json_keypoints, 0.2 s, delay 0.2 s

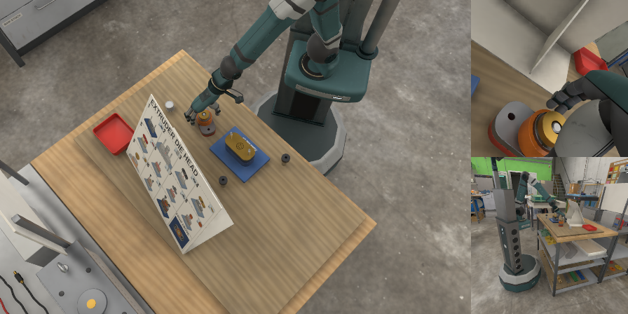R 391 -345 862, 4 3 -100, 62 -79 0, 81, tips 15 -1 124, 21 94 126, 4 94 126. Base. Camera 1040 -69 2137, -38 -9 -92, -27 96 1
{"arm": {"points": [386.2, -348.1, 981.6, 360.1, -305.0, 861.6, 422.0, -384.2, 861.8], "thumb": [14.9, -1.3, 124.3], "index": [20.8, 94.3, 125.6], "middle": [3.9, 94.2, 125.6]}, "base": [0.0, 0.0, 0.000]}

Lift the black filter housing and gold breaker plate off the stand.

{"arm": {"points": [425.5, -296.1, 1039.7, 393.7, -257.4, 920.0, 464.5, -326.0, 919.7], "thumb": [14.9, 0.3, 124.2], "index": [20.8, 93.5, 125.6], "middle": [3.9, 93.3, 125.4]}, "base": [-0.1, 0.0, 0.000]}
